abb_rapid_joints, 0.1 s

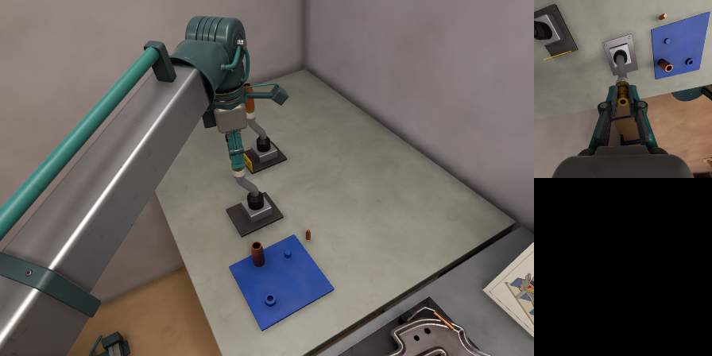R joints 77 98 251 252 0 -98 -125, 262 -931 190, 0 0 -100, -74 67 0, 17. Torso joints 680. Base. Camera -78 -559 623, 42 -57 -71, -84 -53 -7
MoveAbsJ [77.1,97.8,251.4,251.9,-0.1,-97.7,-125.0], vmax, fine, tool0;
g_MoveTo 16.6;
Set_torso [680.0];
Set_base [0.0,0.0,0.0];

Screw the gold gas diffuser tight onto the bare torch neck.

MoveAbsJ [77.1,97.8,251.6,252.1,-0.2,-97.8,-90.4], vmax, fine, tool0;
g_MoveTo 8.0;
